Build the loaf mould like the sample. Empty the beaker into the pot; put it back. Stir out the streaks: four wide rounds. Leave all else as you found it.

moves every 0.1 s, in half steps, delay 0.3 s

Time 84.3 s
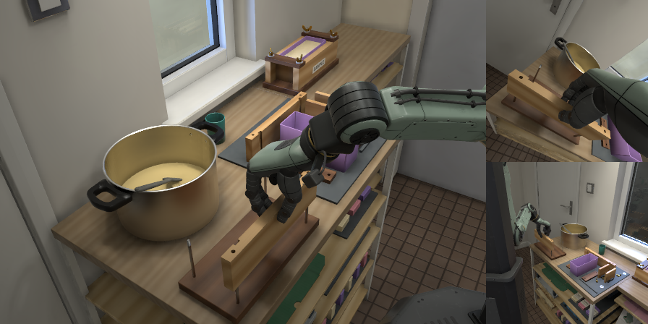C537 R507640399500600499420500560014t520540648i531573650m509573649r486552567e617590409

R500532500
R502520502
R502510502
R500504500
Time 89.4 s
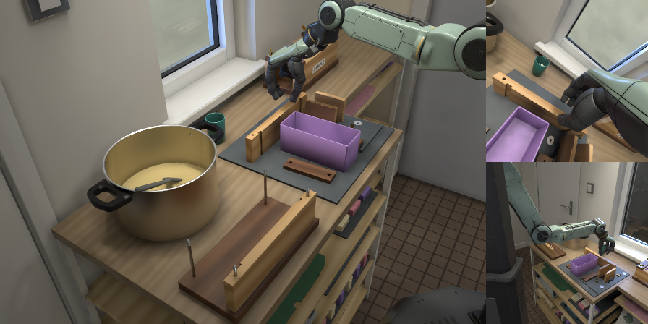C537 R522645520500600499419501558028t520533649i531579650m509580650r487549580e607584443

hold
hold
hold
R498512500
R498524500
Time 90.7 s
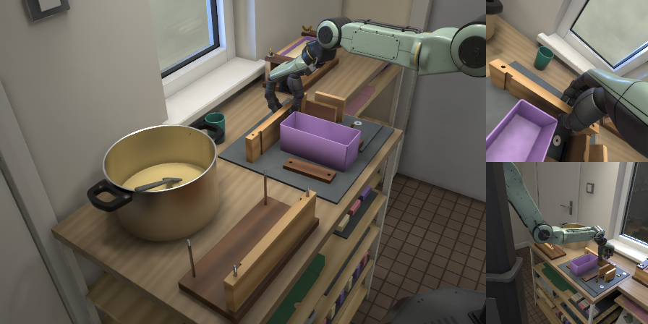C537 R521657520500600500419500558028t520533649i531579650m509580650r487549580e606583445

R500500500t500505500i500495500m500494500
Ri500495500
Rt500504500i500494500m500494500
Rt500499500i500494500m500494500
Rt499500500i500499500m500499500
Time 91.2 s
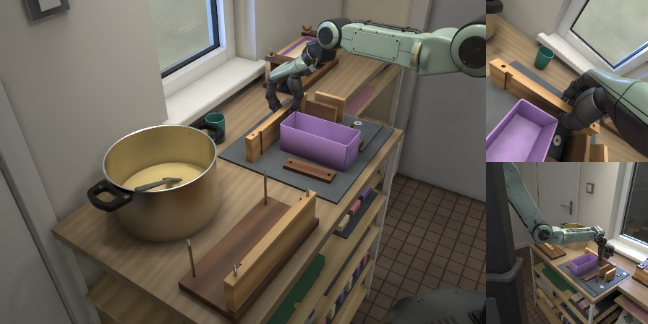C537 R521657520500600500419500558021t520536649i531576650m509576650r487549580e606583445

Rt501512497i499496498m499496497r500500498
Rt502524492i498492496m499492495r500500496
Rt503531489i498487495m499487494
Rt503528489m499487494r500500496
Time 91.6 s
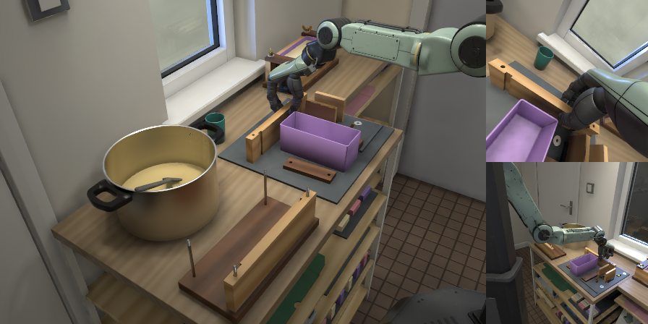C537 R521657521500600500419500558018t520535649i531572650m509572651r487549580e606583445

Rt503527490i498486495r500500497
Rr500500497
Rm499486494r500500497
hold
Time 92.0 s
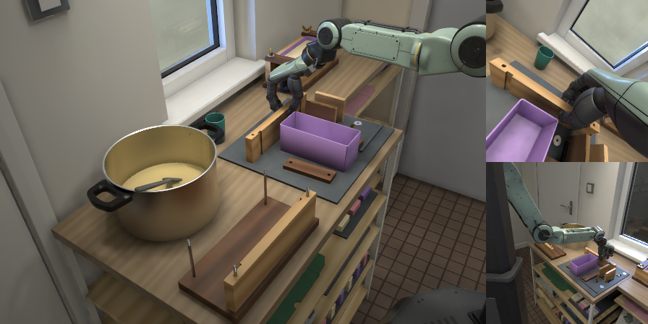C537 R521657521500600500419500558014t520539648i531572650m508572650r487549575e606583445

Ri497486495r500501497
hold
R500498500r500501497
hold
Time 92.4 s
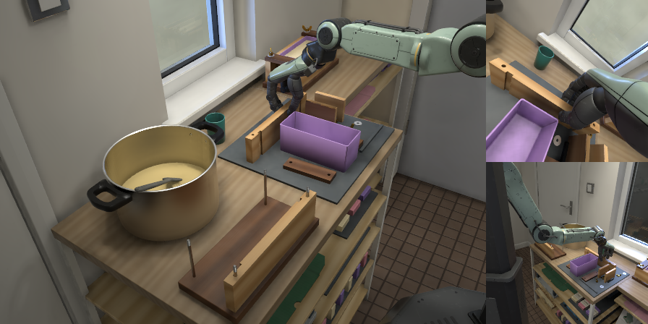C537 R521657521500600500419500558014t520539648i531572650m508572650r487549572e606583445

R500492500m499487494r499501498
R500480500
R500458500
R500436498r500501499
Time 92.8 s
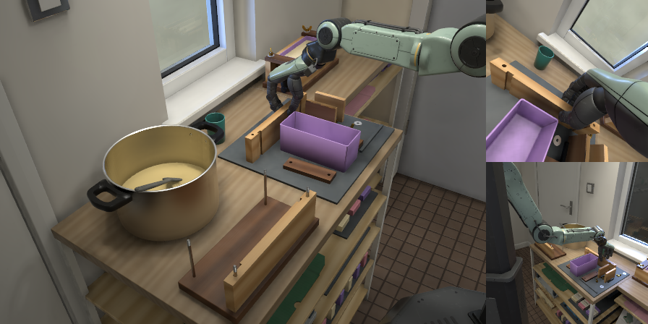C537 R521657521500600500419500558014t520539648i531572650m508572650r487550569e606583445

R500420498
R502418500
R502432500
R500452500
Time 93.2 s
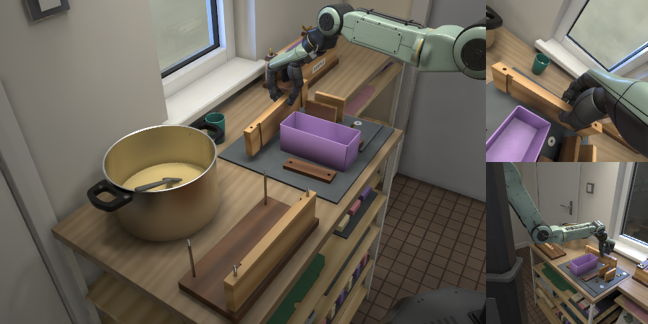C537 R521646520500600500419500558014t520539648i530572650m508572649r486551567e607583444

R498472500
hold
hold
hold
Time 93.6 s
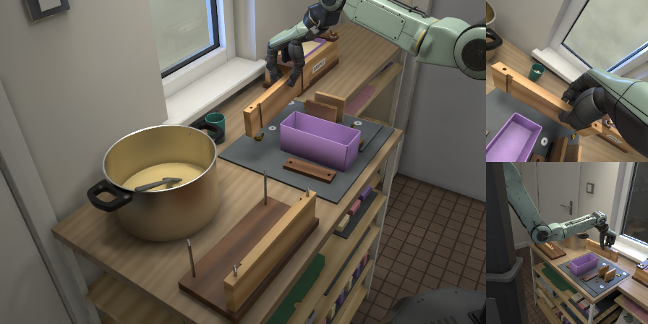C537 R521633520500600500419500558014t520539648i530572650m508572649r486551567e607584443

R502498500
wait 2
R498492488
R493482475
R485470452498500502500
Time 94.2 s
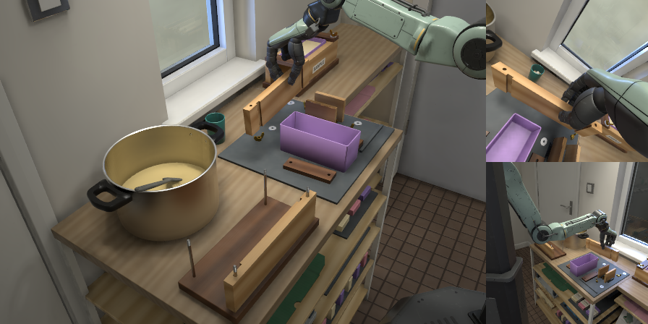C537 R521633521500600500419500558014t520539648i530572650m508572649r486551567e606583444

R479458433
R477452419
R476448413496500501500
R475452409496500503500
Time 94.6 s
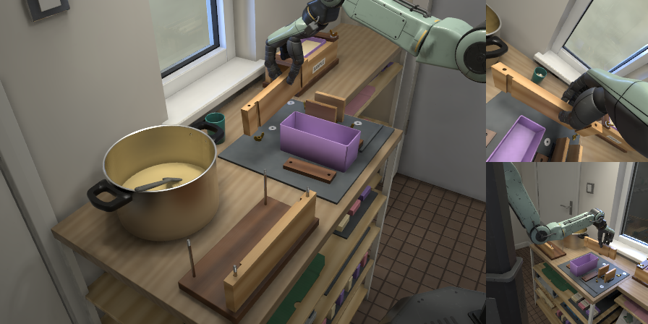C537 R519629515499600500419500558014t520539648i530572650m508572649r486551567e607584441

R473460407
R472474403496498501500
R471486400
R471494398496500503500
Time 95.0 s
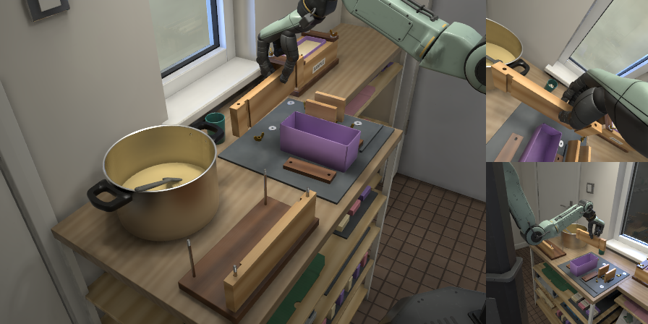C537 R514619496498600499419499559014t520539648i530572650m508572649r486551567e608587433

R469496398
R471500400496500503500
R471500400
R471504400496500503500
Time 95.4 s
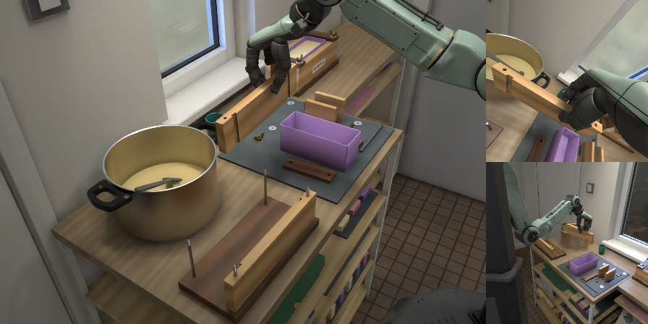C537 R507615474497600498419499558014t520539648i530572650m508572649r486551567e609588426

R471510400
R471516400
R472516402496498503500
R473516409
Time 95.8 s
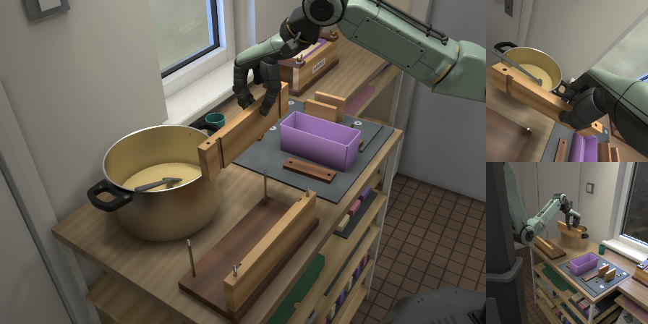C537 R501616452496600497419498559014t520539648i530572650m508572649r486551567e609588420

R478516423496500503500
R487518450
R493520473
R496520489
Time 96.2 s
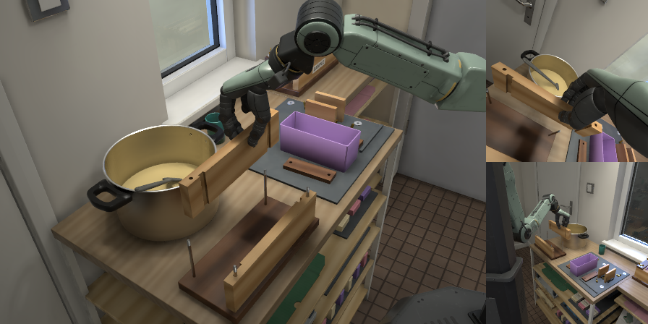C537 R494620430495600496419498558014t520539648i530572650m508572649r486551567e607588415

R499518496
hold
Rt502527490m499488495
hold
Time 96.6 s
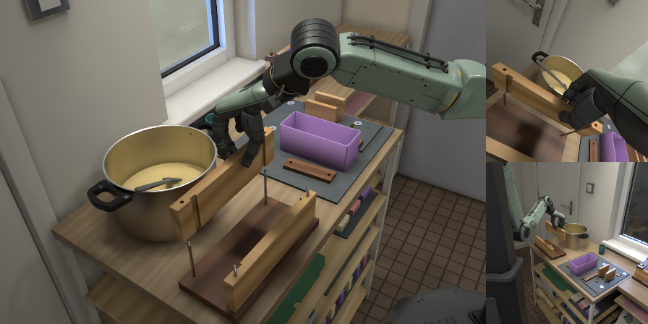C537 R492625422494600495419498558014t520539648i530572650m508572649r486551567e606588413

hold
hold
R500498500498500500500
R500498500496500503500
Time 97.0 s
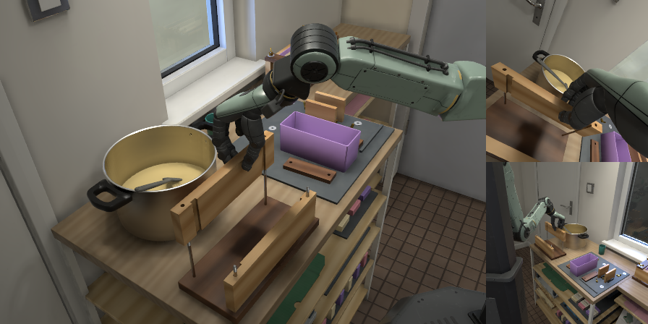C537 R492626422494600495419498558014t519539648i530572650m507572649r486551567e606588413

R500500500
R502506500
R502508498
R500508498
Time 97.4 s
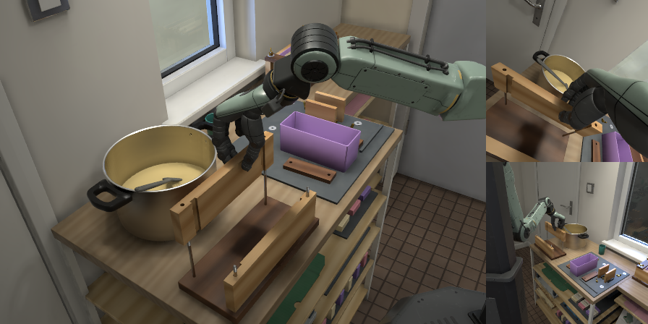C537 R492626422493600494419498558014t519539648i530572650m507572649r486551567e607588413

R500508500
R500508500
R500508500
R502508500
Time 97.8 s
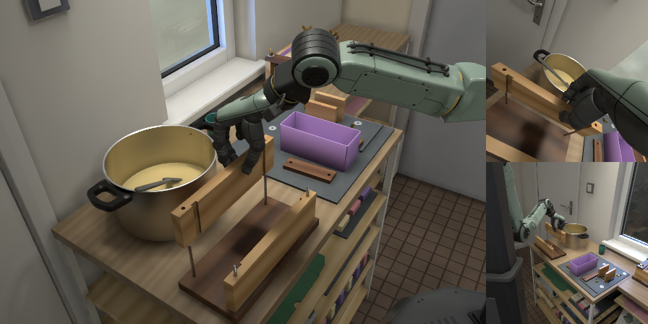C537 R492628422493600494419498558014t519539648i530572650m507572649r486551567e607588413

R502508500
R500508500
R500506500
hold
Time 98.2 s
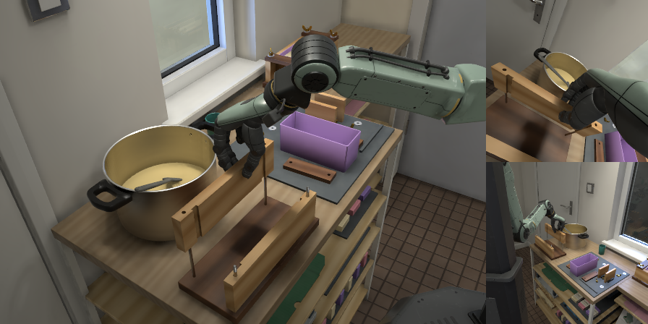C537 R492631422493600494419498558014t519539648i530572650m507572649r486551567e608588413

hold
hold
R500510500
R500524500500502500500
R502542500
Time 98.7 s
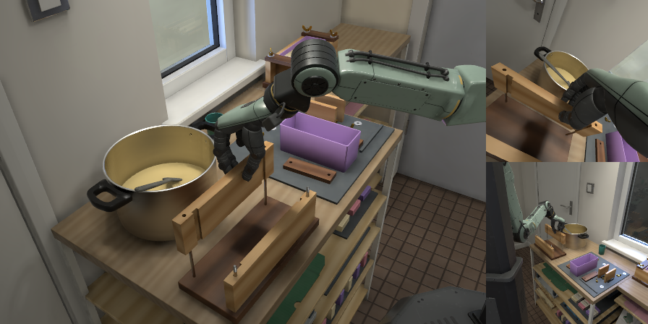C537 R492632422493600494419498558014t519539648i530572650m507572649r486551567e608588413

R500552500
R500558500
R500556500
R502546500
